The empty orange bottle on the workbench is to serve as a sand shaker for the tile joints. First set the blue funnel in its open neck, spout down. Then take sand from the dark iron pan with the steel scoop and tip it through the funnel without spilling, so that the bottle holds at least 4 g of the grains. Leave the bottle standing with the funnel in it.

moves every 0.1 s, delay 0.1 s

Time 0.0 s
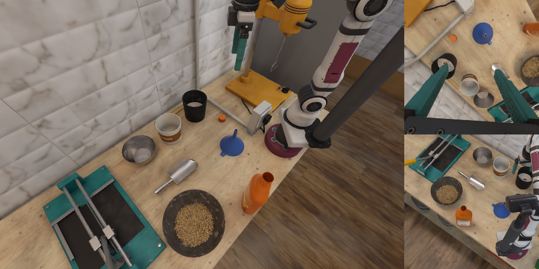C554 R526583384499600500500500400080

hold
R500503499501499499500
R501507497502497496496
R503515494504494492500
R504524490506491487496
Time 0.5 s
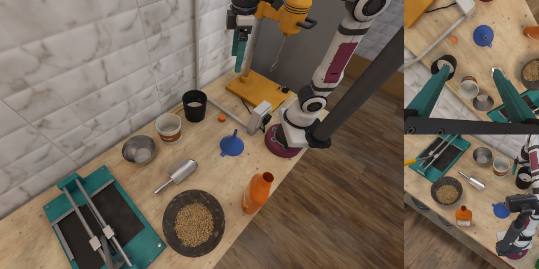C554 R527586383505600503505503400076

R505534486510486481500
R506542482512483475494
R507548479514480472500
R506551478515478470495
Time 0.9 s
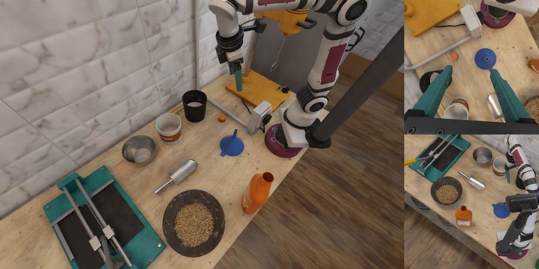C554 R529601377531593521527513404066

R504552477515478469500
R501553475515478469494
R499555474515478471500
R497556474514479474495
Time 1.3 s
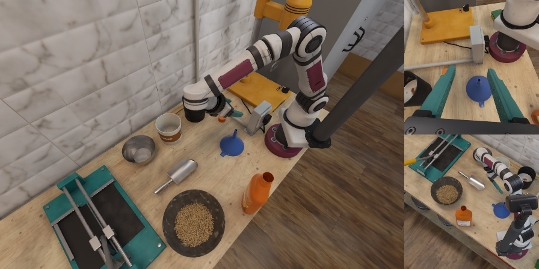C554 R530623367554563555562514423055

R496556475512481477500
R496557476511482481500
R498552485508486486500
R502544496504491492500
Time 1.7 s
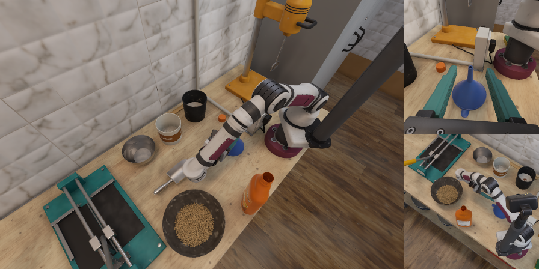C554 R529647357551532580584503445050

R504531504501495497500
R504519508
R503509506
R501503503
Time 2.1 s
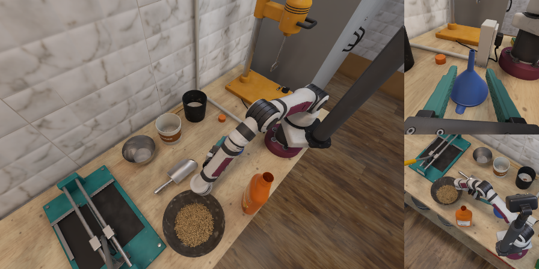C554 R531658359547527584587500451050

hold
hold
R500500500
R502503504
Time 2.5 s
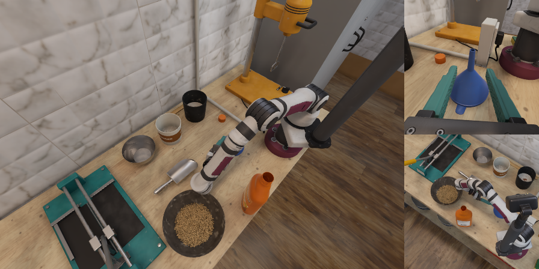C554 R531658359547528584587500451050

R505506509
R510509516
R513511522500500500495
R514512524
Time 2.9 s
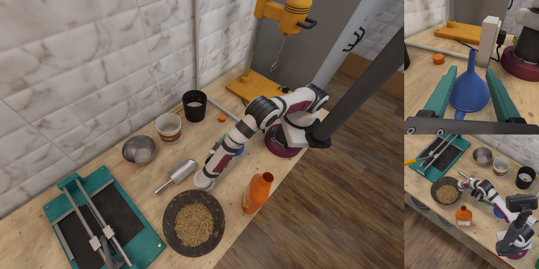C554 R535662365547527584587500451050

R513510522
R510507517499500500495
R507505512
R504503506500500500494
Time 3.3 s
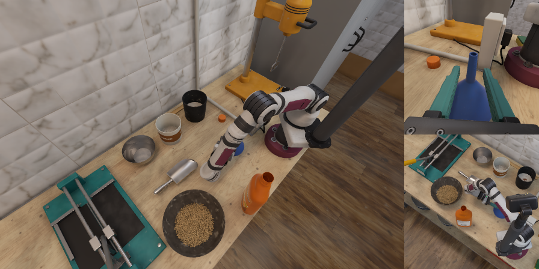C554 R539666373547528584587500451040

hold
hold
R500500500500500500495
hold
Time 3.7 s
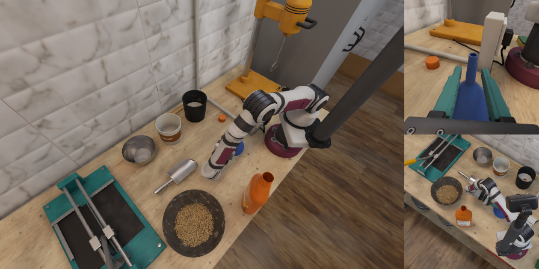C554 R539666373548528584587500451029

R500500500500500500495
hold
R500500500500500500495
hold
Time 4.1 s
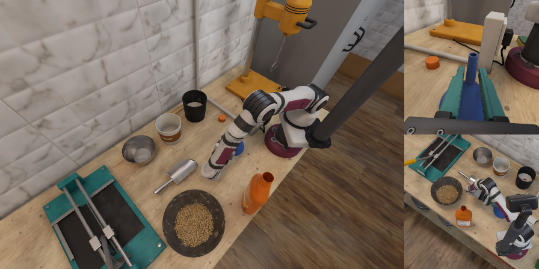C554 R539666374548528584587500451019

R500500500500500500495
hold
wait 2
R500494500500500500495
R500487500500501500500
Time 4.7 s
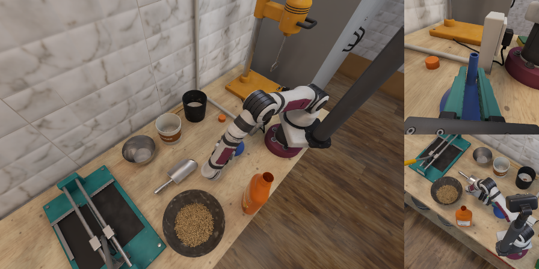C554 R539665374547528584587500451017

R500477497501503503500
R502471493502507506500
R506473485505515513500
R511478478508524519500
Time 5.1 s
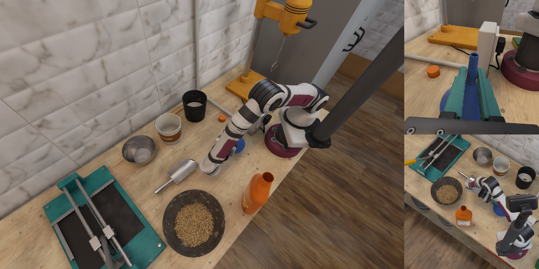C554 R540655370553531579580510441017

R515480472512532522500
R518480470516536522500
R519479469519538519500
R519478468522539516500
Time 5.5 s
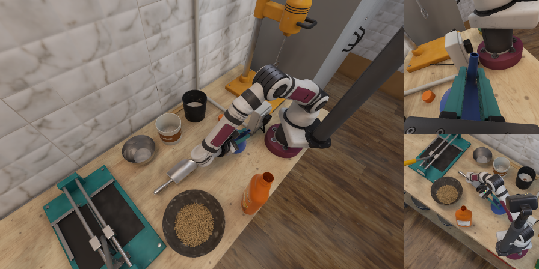C554 R547646358575538554537545418017

R519477469525540512500
R519476470527539508500
R517475471529537503500
R516474472531536499500
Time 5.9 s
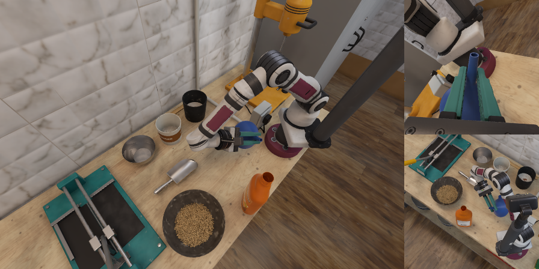C554 R554637347590536526491572431017

R515473473532535495500
R513472473533533492500
R511472473533531488500
R509472473533530484500
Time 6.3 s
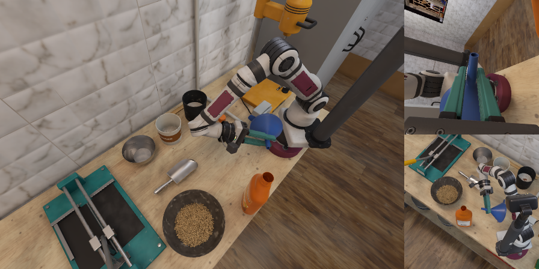C554 R560626336597525494474595481017

R507471473532529480500
R504471473531528477500
R501472473529526473500
R497473472526524470500
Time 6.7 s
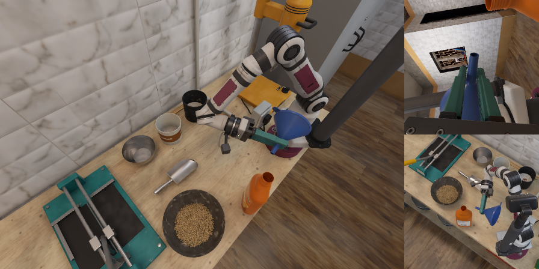C554 R563614325592507461505595531017

R493475471524523467500
R489479470523522465500
R485483470521520463500
R482487471519519462500
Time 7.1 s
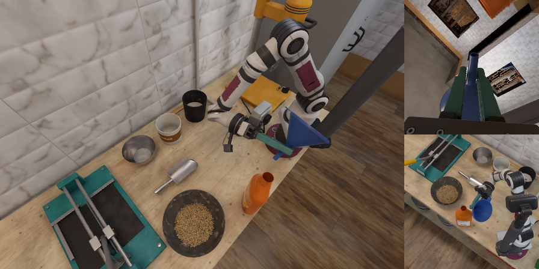C554 R559603311569483430565558550017

R481494473517517463500
R481500477514514466500
R485508482510510474500
R490515488508507481500
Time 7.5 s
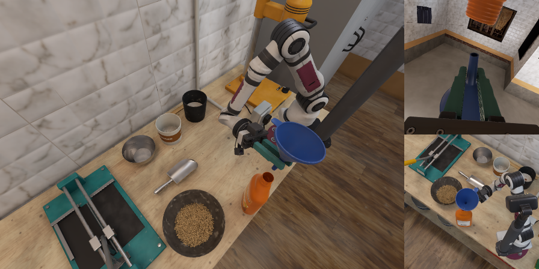C554 R552603301542473414591510541017

R495517494505503490500
R499515498502501497500
R500509499
hold
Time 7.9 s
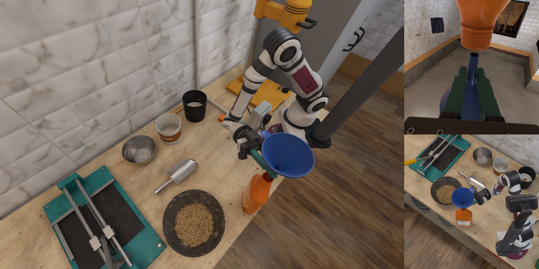C554 R550609299537473411592500539017

hold
hold
R500505500
R500510500
R500515500
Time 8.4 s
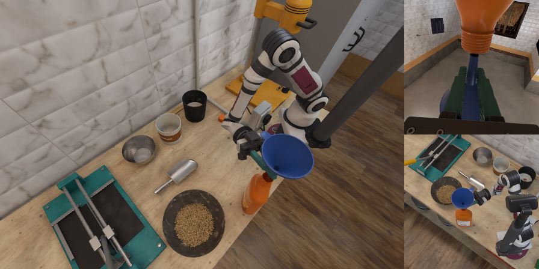C554 R550610299537473411592500539017

R500517500
R500516500
R500513500500500500523
R501507500
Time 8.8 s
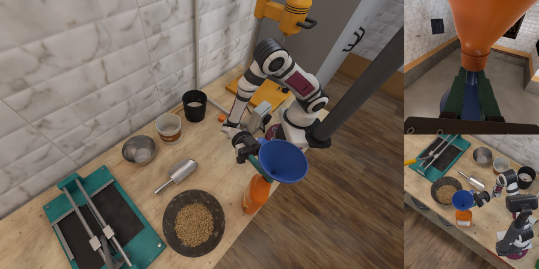C554 R550617299537472411592500539017

hold
R500500500
R499500500500500500539
hold
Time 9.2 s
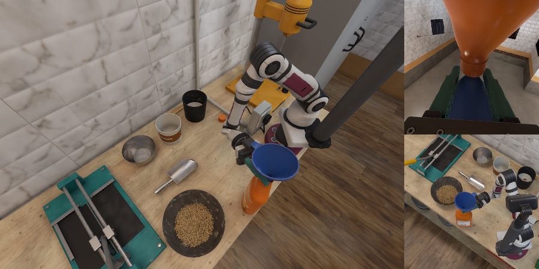C554 R550618299537472411592500539040

R500500500
hold
hold
hold
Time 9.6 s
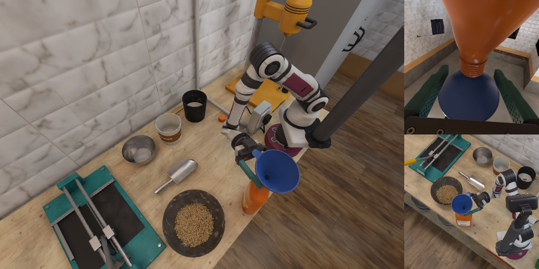C554 R550618299537472411592500539079

hold
hold
hold
R498500505
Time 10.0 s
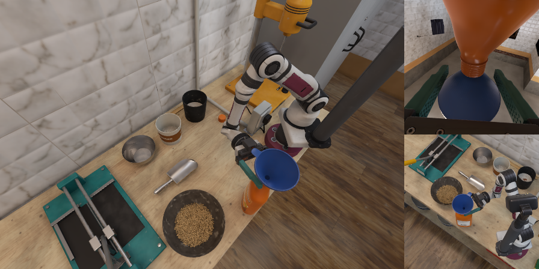C554 R550618299537472411592500539079

R495500512
R491500523
R486500533
R481500543500499502500
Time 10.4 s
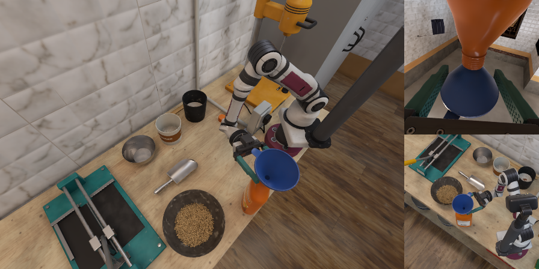C554 R547618306537472411592500539079

R478503548501498506496
R477511538503493518500
R478519522505489530495
R477524509506486536494
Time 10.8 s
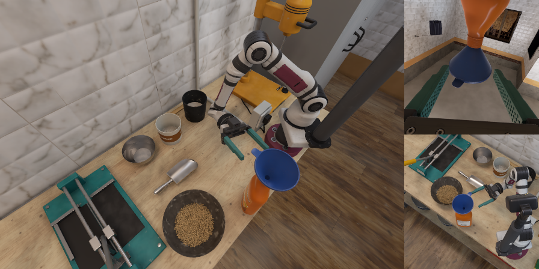C554 R538621323547483413588515545074

R474527503506485538500
R471528500506484538495
R468529498506484538500
R465529497507483537494
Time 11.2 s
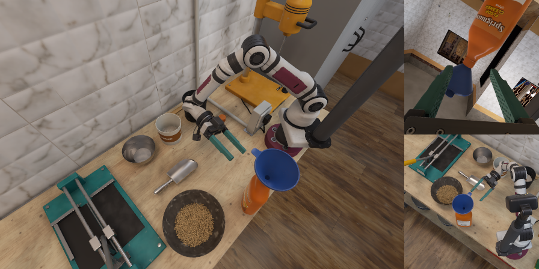C554 R527632325565520427557551564064

R461529497508482537500
R457529497509482536495
R454529497509481536500
R451528497511480535494
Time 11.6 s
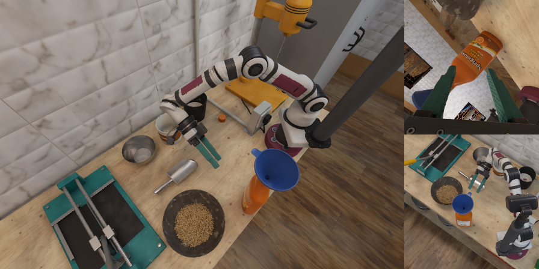C554 R513642324563555445514561578053

R447526498512480535500
R444523498513480535494
R442521498514480534500
R442519497515481532500
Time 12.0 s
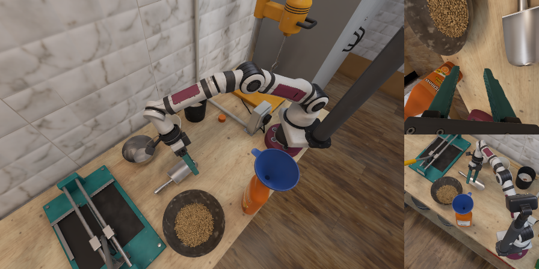C554 R489654323535591477458537583041

R446518497514482529500
R458520497511486522500
R472523497507491515500
R486521498503496508500
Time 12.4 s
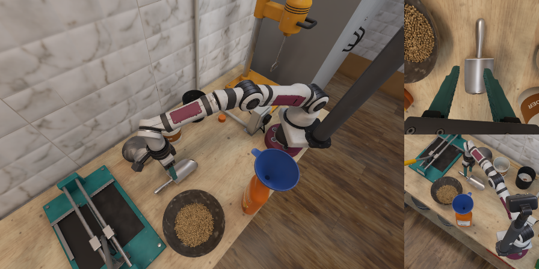C554 R470663322505600498433505574041

R495515498
R498508499
hold
hold
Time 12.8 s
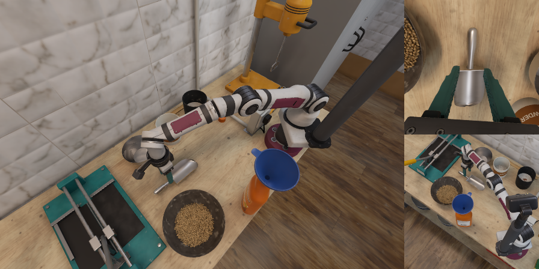C554 R467668322500600500431500573041

hold
R500507499
R501516499500500500496
R501526499
R502531500500500500494
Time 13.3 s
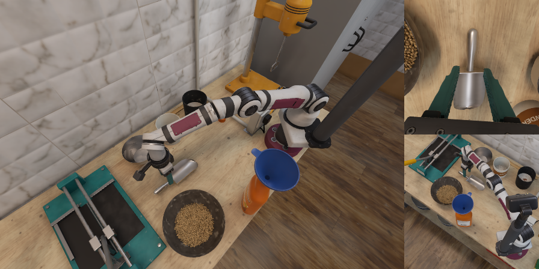C554 R467671322500600500431500573037

R503529502
R504521504500500500496
R507513507
R510506509501500500500
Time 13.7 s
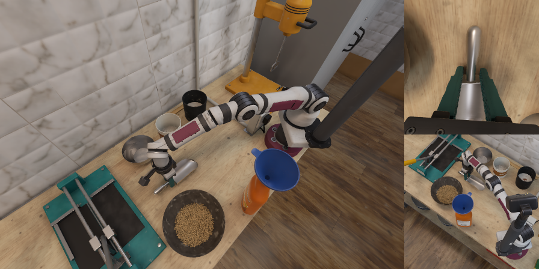C554 R469683323501600500431500573027

R513502512505500496500
R514500514508500491500
R519500517511500487500
R522500520513500486500
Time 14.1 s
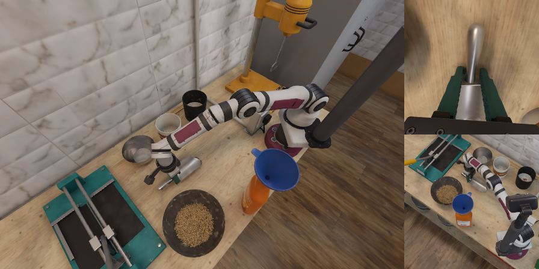C554 R473684327506600506431500573027

R518499516511500489500
R512499510507500493472
R506500505504500496500
hold
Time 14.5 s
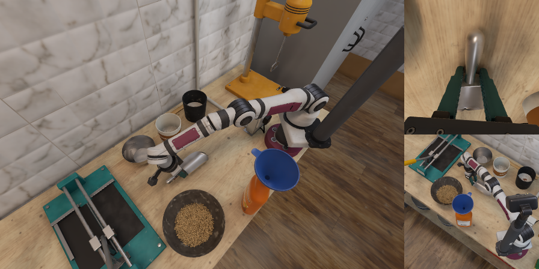C554 R481684334522595521431500573026

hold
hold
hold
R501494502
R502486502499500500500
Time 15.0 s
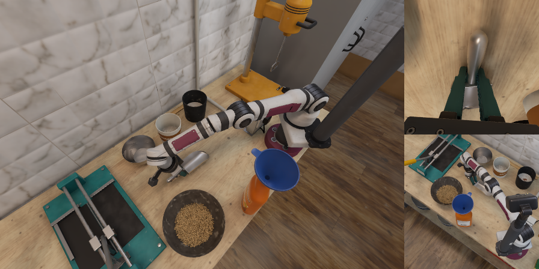C554 R481684334523595522431500573017

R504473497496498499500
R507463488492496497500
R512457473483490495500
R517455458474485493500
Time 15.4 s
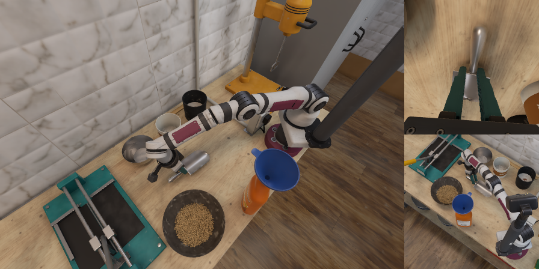C554 R483672331524596514428507569014

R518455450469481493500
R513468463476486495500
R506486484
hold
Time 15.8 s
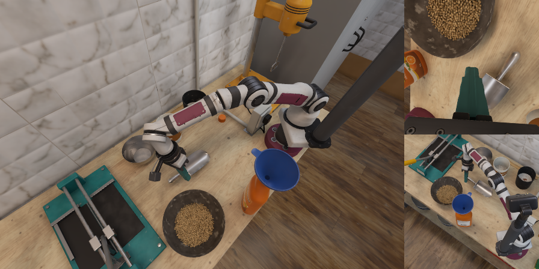C554 R489656315530594487417533545000

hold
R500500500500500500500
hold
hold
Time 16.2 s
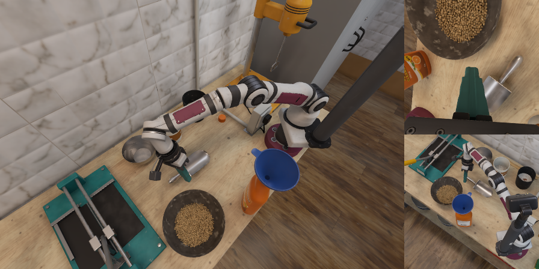C554 R489656315531594486417534545000

R500500501501500500526
R498503504503502501500
R495507509507504502528
R492513518513508503500
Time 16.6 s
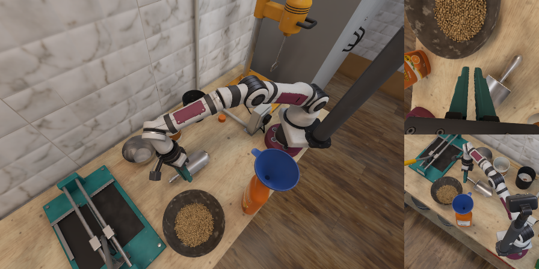C554 R489657316530595489418531547023

R489518526519512504504
R487520530522514505500
R487519529522513505500
R490514522517510504500
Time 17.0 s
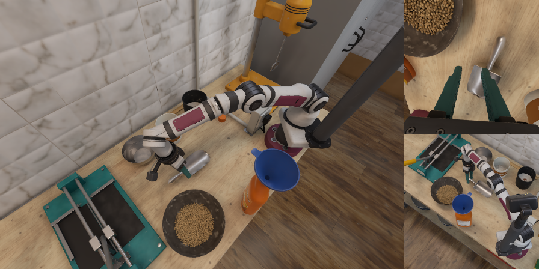C554 R484664327524597510426512567033

R494509514511507503500
R497504507
hold
hold
